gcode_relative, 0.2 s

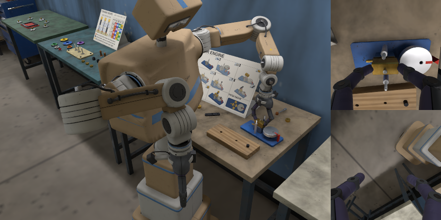R 305 -359 1157, 0 0 -100, -57 82 0, 80, tips 0 -49 146, 0 48 147. L 317 364 938, -2 -1 -100, 93 -37 -1, 43, tips 0 29 145, 0 -31 146. Base. Camera 610 -826 1794, -49 68 -55, 83 55 -7

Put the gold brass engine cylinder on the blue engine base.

T1 G91 G1 X0.0 Y0.0 Z0.0 A0.0 B0.0 C0.0 S80.8
T2 G91 G1 X0.2 Y0.1 Z-0.5 A0.0 B0.0 C0.0 S29.2
T2 M100 (thumb) 0.0 19.1 11.5
T2 M100 (index) 0.0 -21.2 14.0
